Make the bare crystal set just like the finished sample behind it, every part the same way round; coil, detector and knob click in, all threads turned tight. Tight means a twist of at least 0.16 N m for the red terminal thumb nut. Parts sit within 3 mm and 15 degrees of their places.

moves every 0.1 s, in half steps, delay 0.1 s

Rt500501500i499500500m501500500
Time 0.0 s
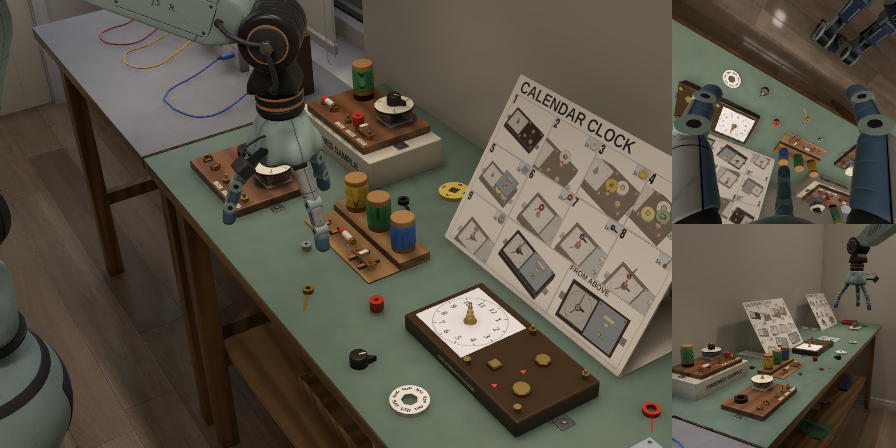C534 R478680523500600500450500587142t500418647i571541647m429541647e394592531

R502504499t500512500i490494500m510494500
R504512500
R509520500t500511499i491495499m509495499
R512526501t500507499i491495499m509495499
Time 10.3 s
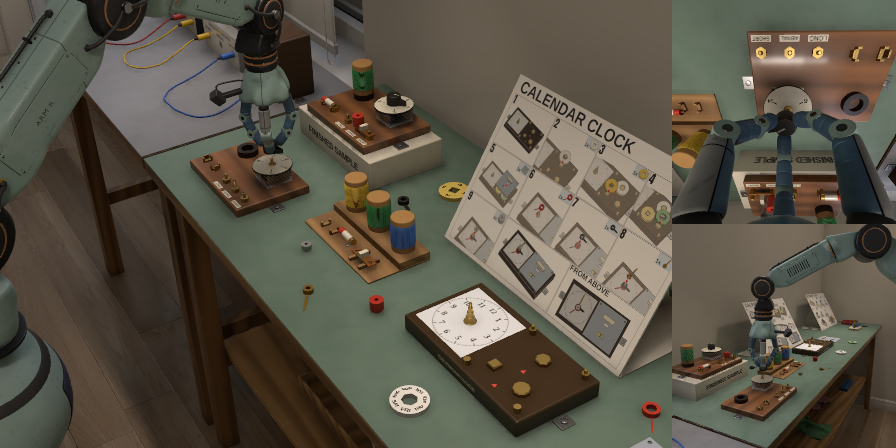C534 R459722648500600500502500600020t500483646i517510646m485509646e413625583

R500516504500504500500
R499516503
R501514502
R500514500
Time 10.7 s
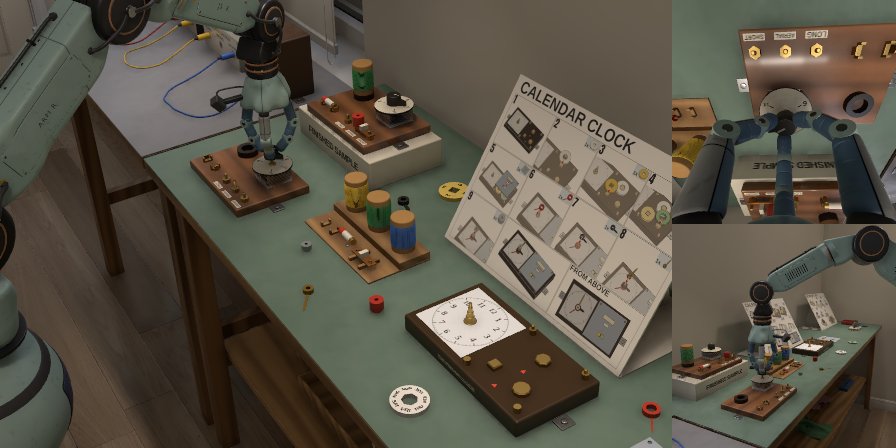C534 R459726649500600500504500600020t500483646i517510646m485509646e414627584

R500516500
R500518500
R500518500
R500520500t500511495i484492492m514492493
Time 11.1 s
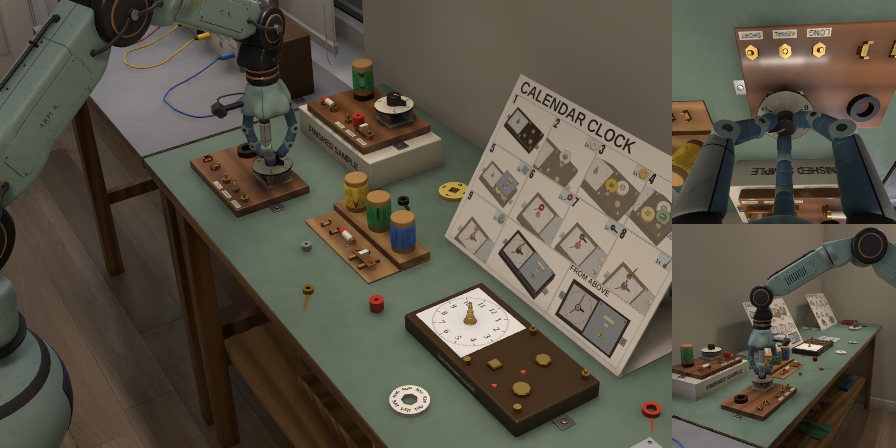C534 R459729649500600500504500600020t500483646i518510646m485509646e414628585

R500526500t500513494i482490491m516491492
Rt500515493i481489490m519489489
Rm520488489
R500516500
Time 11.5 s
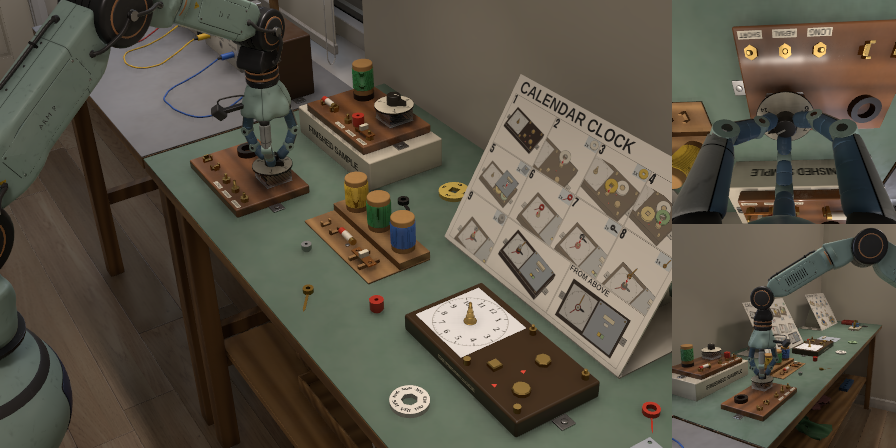C534 R459730649500600500504500600020t500483646i518510645m485509646e415629585

R500506500
R500500500
R500494500
R500494500
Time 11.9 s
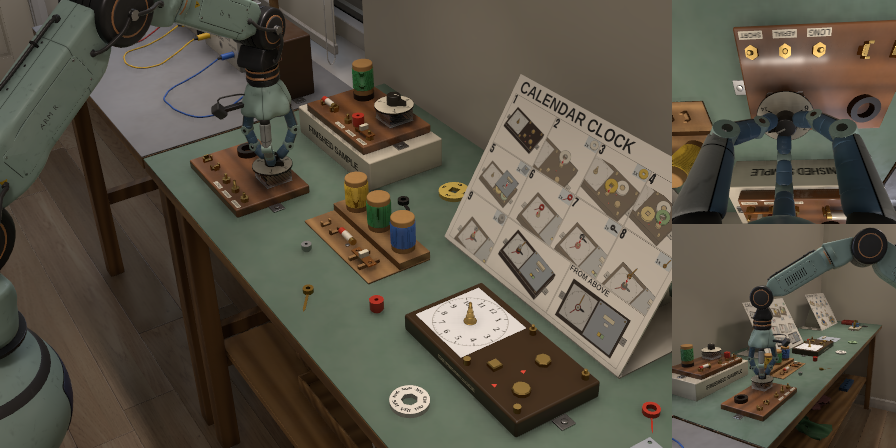C534 R459729649500600500504500600020t500483646i518510646m485509646e414628585

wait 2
Rt500508496i490494495m510494494
Rt500500499i499500500m501500500
Rt500498500i502501500m498501500
Rt500496500i503502500m497502500
Rt500489500i509505499m490506499
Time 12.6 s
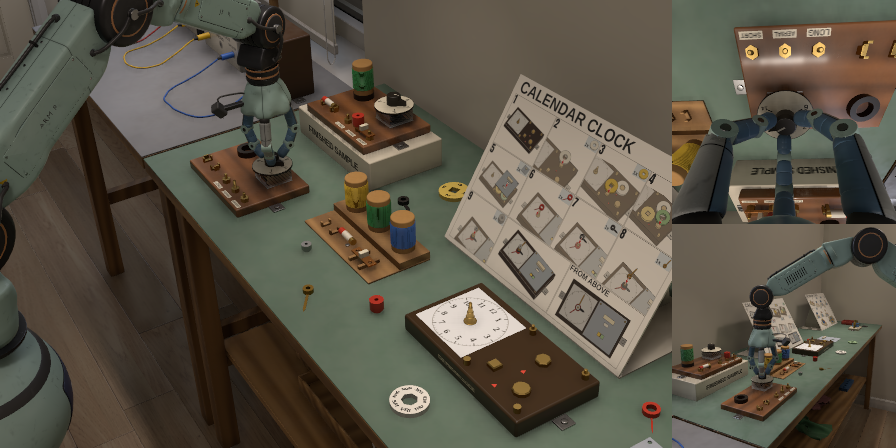C534 R459729649500600500504500600024t500481646i519511646m483510647e414628585

Rt500484500i513508500m486508500
R500500500i509506500
hold
hold
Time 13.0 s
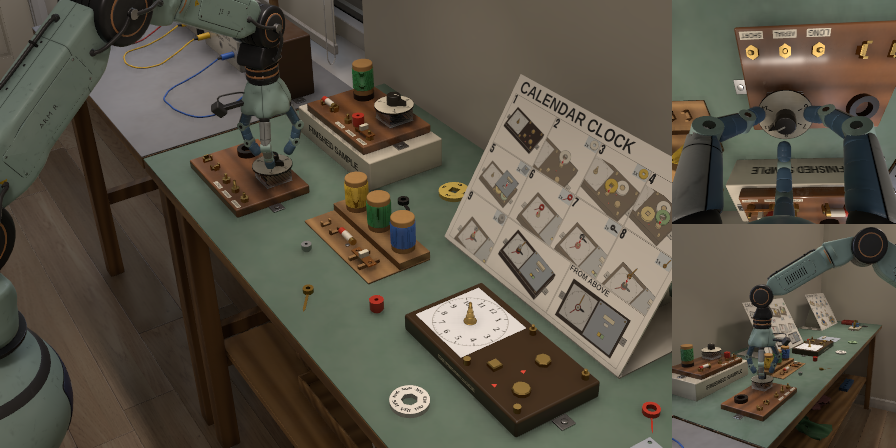C534 R459729649500600500504500600052t500466646i530517646m471517647e414628584

Rm499500500
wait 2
R501490497
R503476496
R518462483
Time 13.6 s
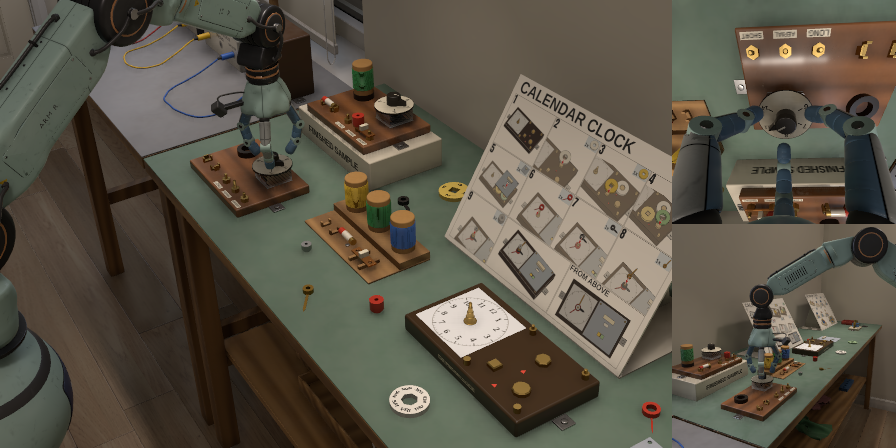C534 R459728649500600500504500600054t500465646i530518646m469518647e414628584

R543456461500502500500
R564458441500504500500
R577474427498504501500
R585486422500504500500
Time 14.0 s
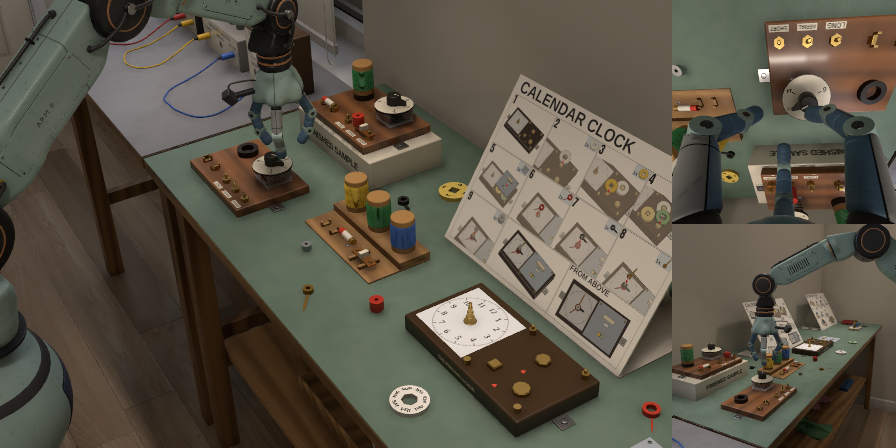C534 R468719642500600500506500600054t500465646i530518646m469518647e416624579

R586494420500504500500
R586498420499506498500
R584502421499506498500
R584504421500504500500
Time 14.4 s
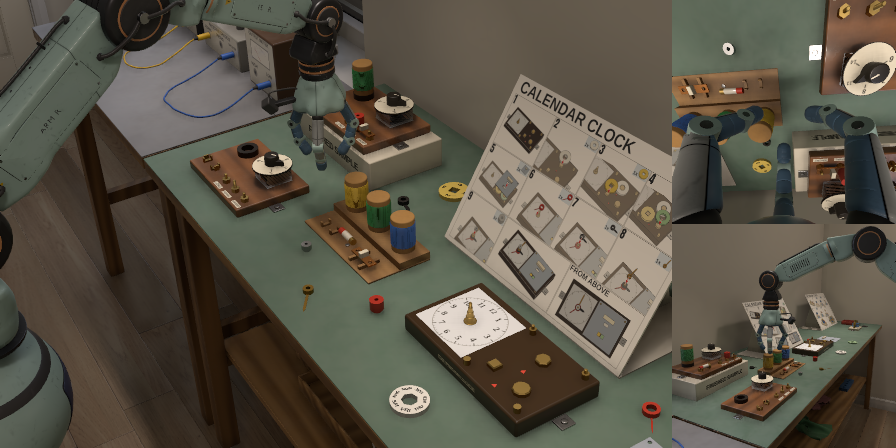C534 R487717624500600500509500600054t500465646i530518646m469518647e424625571

R580506425
R570510435
R549514456
R528514476
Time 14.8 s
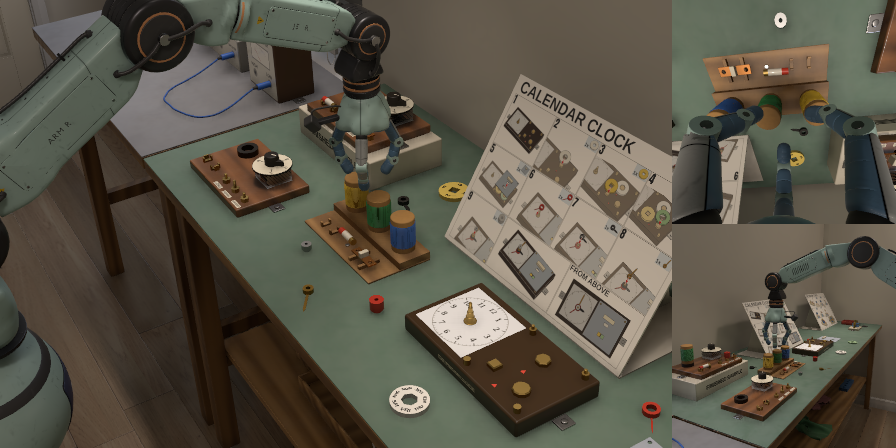C534 R504719609499600500511500599054t500465646i530518646m469518647e433630565

R510508490
hold
hold
hold
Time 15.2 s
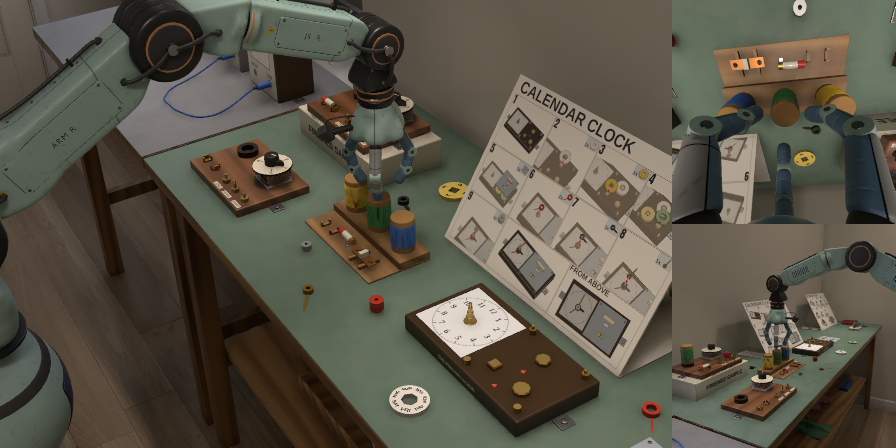C534 R508720605500600500511500599054t500465646i530518646m469518647e435632564

hold
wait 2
R498512501
R496524502
R496532500
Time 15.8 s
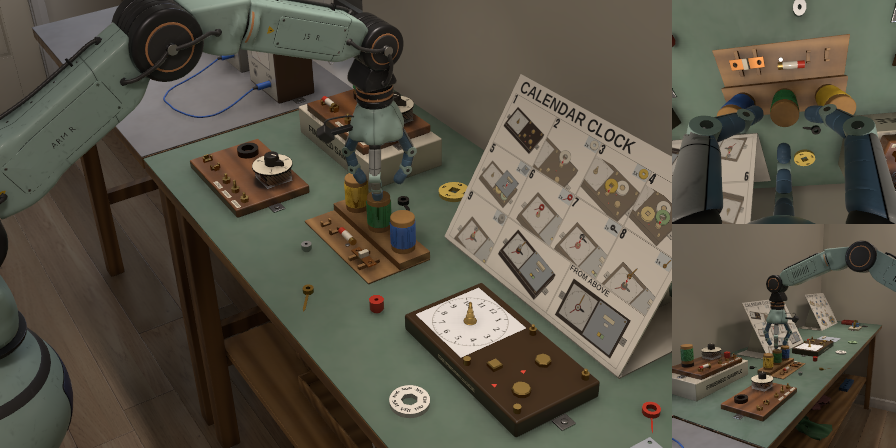C534 R507721606500600500511500599054t500465646i530518646m469518647e435633564

R497534499
R500530500
R500522500
R500512500
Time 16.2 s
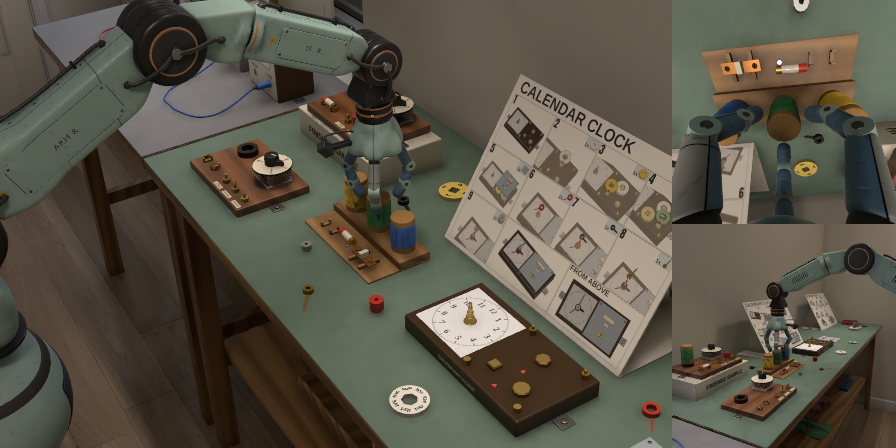C534 R507728606500600500511500599054t500465646i530518646m469518647e436635565

hold
hold
hold
Rt500504501i497498501m505497500
hold
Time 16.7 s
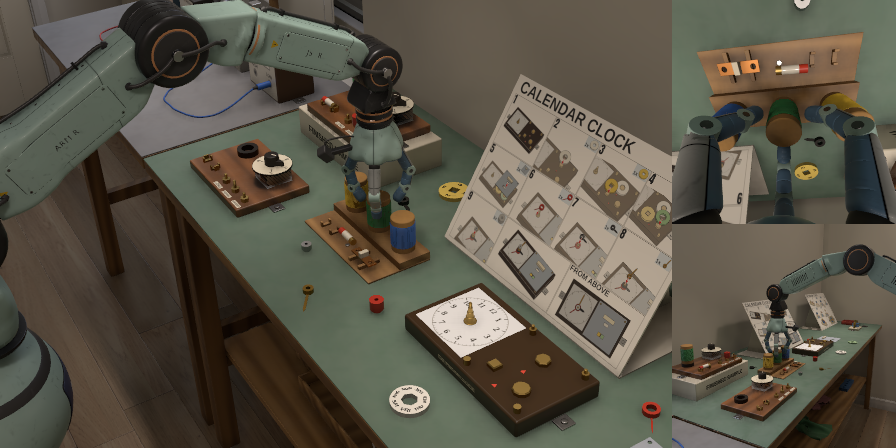C534 R507730606500600500511500599054t500465646i530518646m469518647e436635565

Rt500504500i496498500
Rt500506500i495497500m505497500
Rt500506500i495497500m505497500
Ri496497500
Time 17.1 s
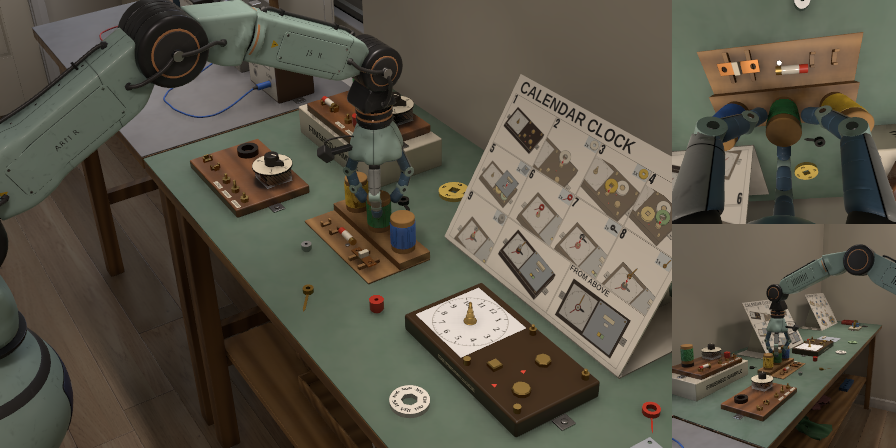C534 R507729606500600500511500599042t500471647i526515647m475514647e436635565

Rt500501500i495497500m501500500
Rt500504498i496497498m505497498
Rt500510496i488493495m513493495
Rt500514495i485492493m516490493
R500492500
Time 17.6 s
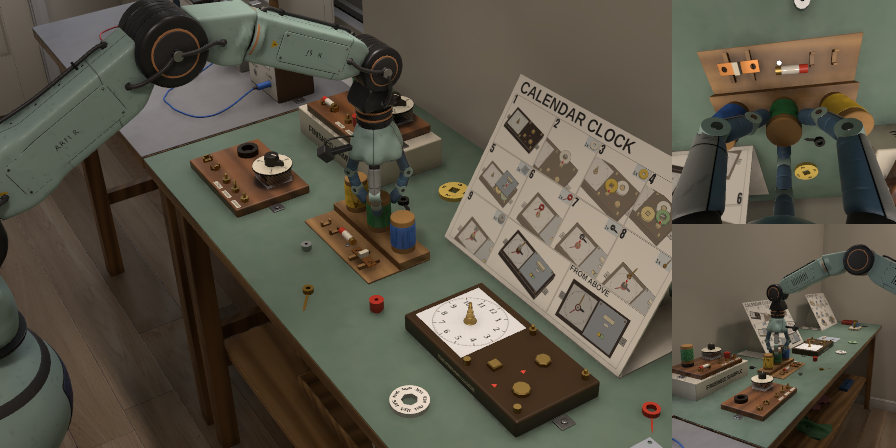C534 R507729606500600500511500599037t500474646i523513647m477513647e436635565

R500478500t500512496m515491493
R497456504
R494432506500502500500
R483416518500508500500
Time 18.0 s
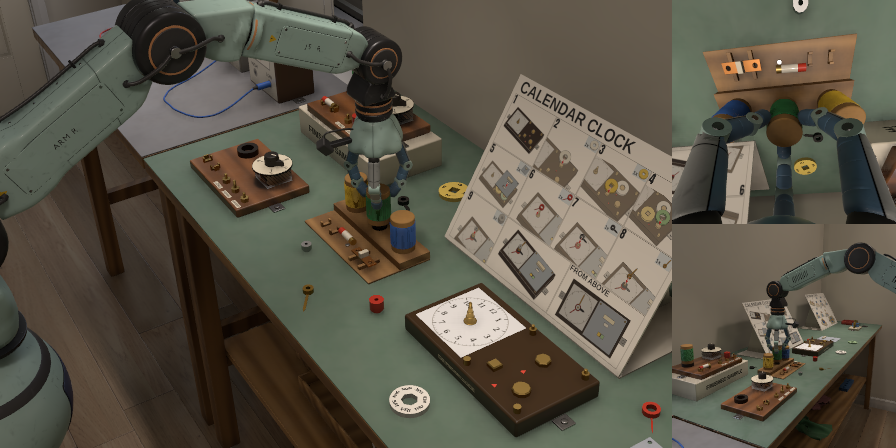C534 R507725606500600500511500599035t500475646i522513647m478513647e435633564

R468404538500516500500
R451416556498524501500
R439438572498528501500t500513495i484490492m517489492
R429462584500532500500t500515494i482489491m519488490
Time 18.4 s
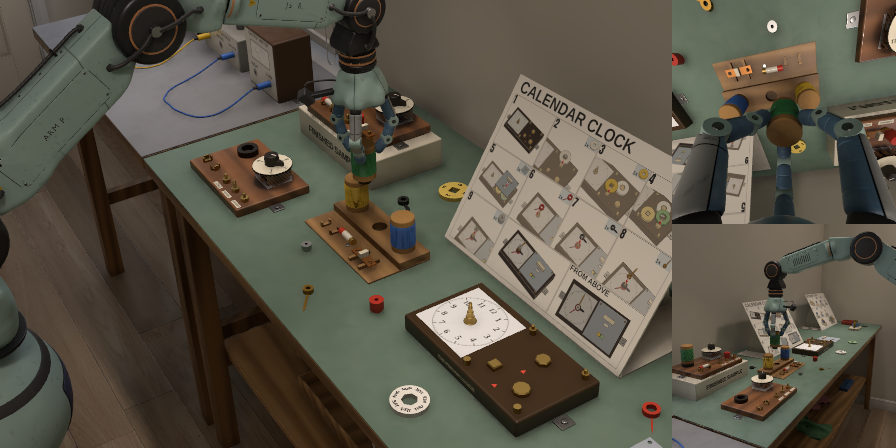C534 R500706613500600500522500598035t500475646i522513647m478513647e428626566

R423480589500536500500t500516493i480488490m521487489
R421494590501536502500
R422498592503536501500
R419500594502538499500
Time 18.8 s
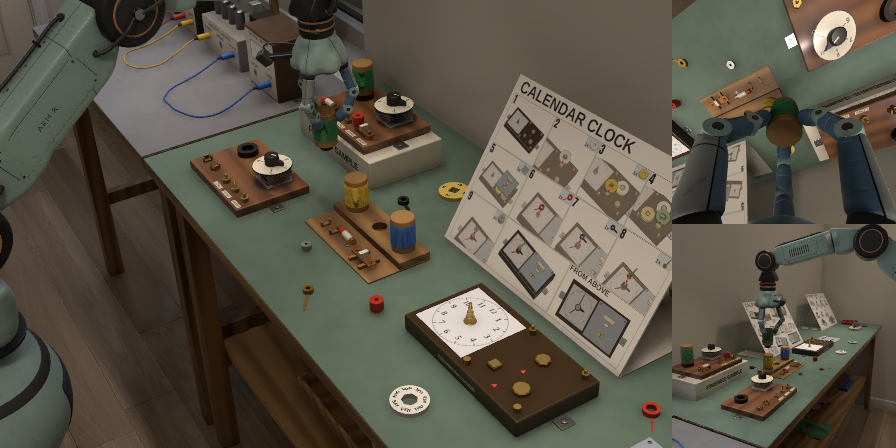C534 R483700632500600499546500589035t500475646i522513646m478513646e421623573

R419500591500538500500
R422502592501534502500
R420506593501532502500
R423516589501530502500
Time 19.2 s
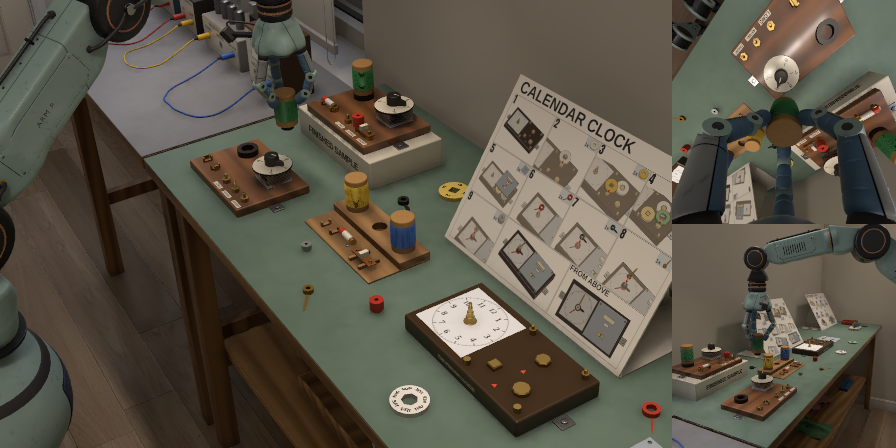C534 R465700652500600500569500573035t500475646i522513646m478513646e414626583

R423528589502526499500
R433548579502518499500
R448572560
R470576537
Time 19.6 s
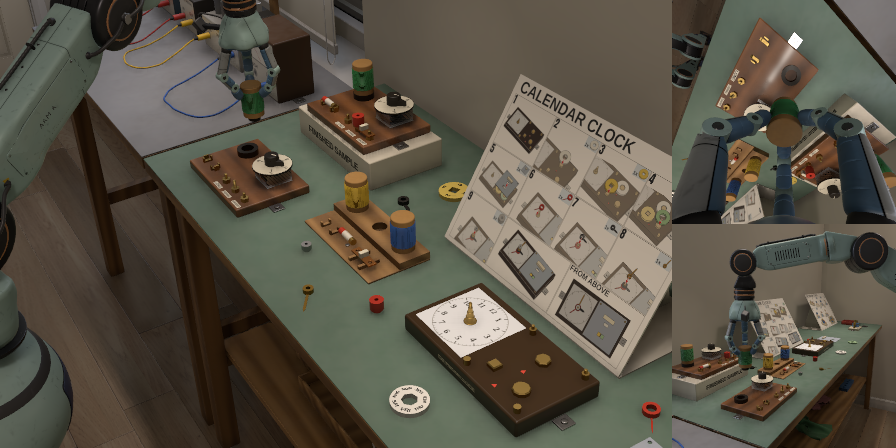C534 R449707670501600499581500559035t500475646i522513646m478513646e408635594

R486564517
R497538504
R500516500t500514495i483490492m518489491
R502502499t500511496i486492494m515491493
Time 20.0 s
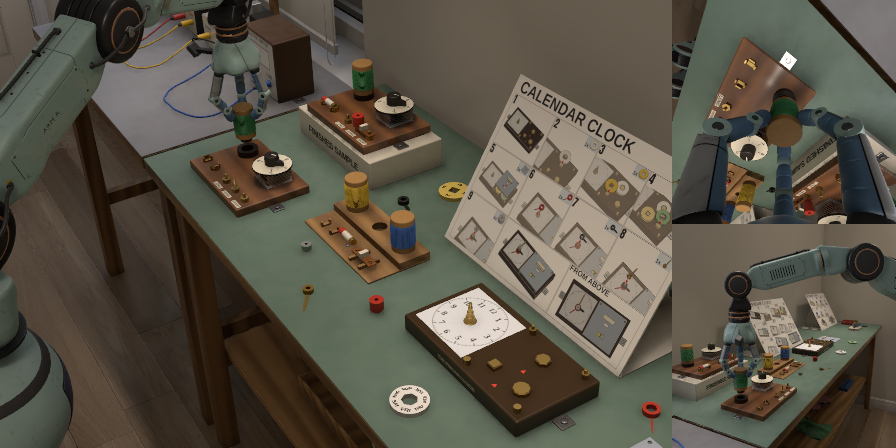C534 R445720675500600500581500558035t500475646i522513646m478513646e407641598

hold
hold
hold
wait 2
R500506500
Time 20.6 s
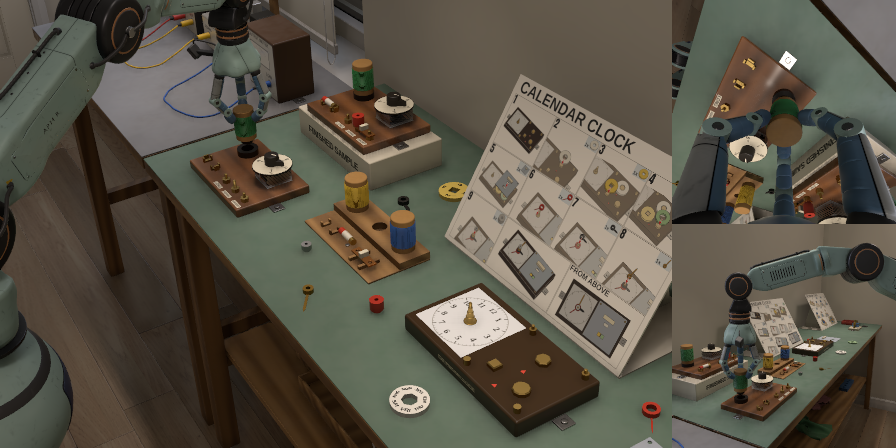C534 R445720675500600500581500558035t500474646i522513646m478513647e407641598

R500514500498500501500
R500516500
R500518500
R500518500
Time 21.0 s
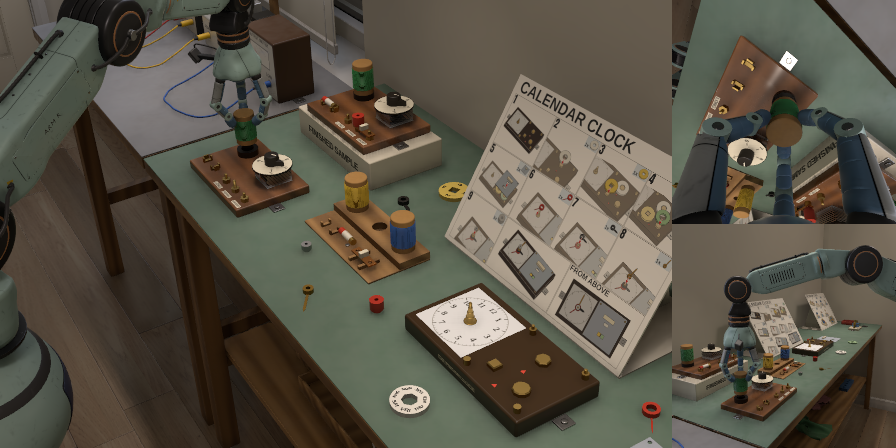C534 R445723675500600499581501558035t500474646i522513646m478513647e407642599

R500518500
R500516500
R500516500
R500518500t500512495i485492493m516490492
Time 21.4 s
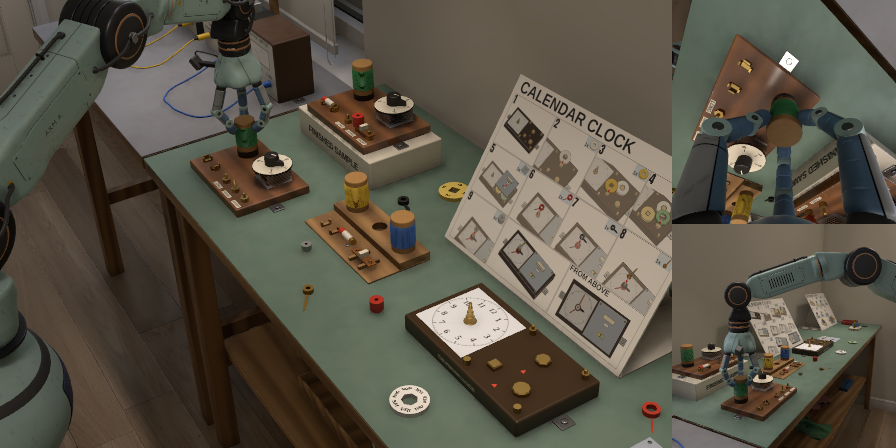C534 R445726675500600499581500558035t500474646i522513646m478513646e408643599

R500524500t500514494i483491492m517489491
R500524500t500516494i481490491m519488490
R500520500t500516493i480488490m521488490
R500512500t500516494
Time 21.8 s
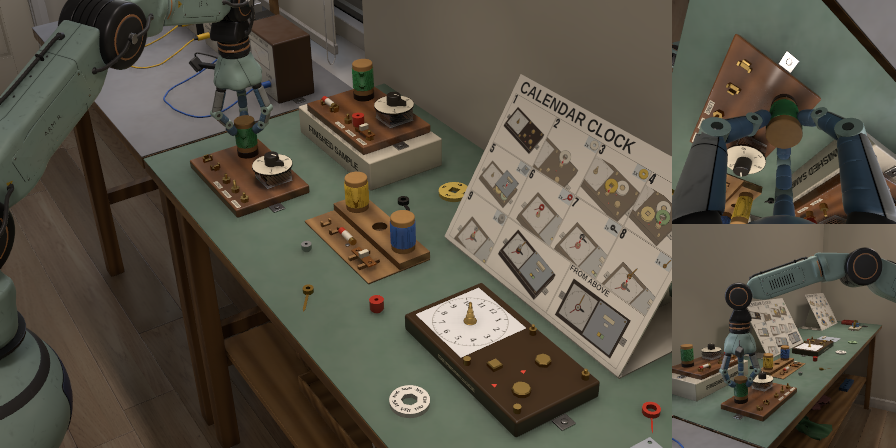C534 R445727675500600500581500558035t500475646i522513646m478513645e408644599

R500506500
R500498500
R500492500
R500492500t500514495i483490493m518490492
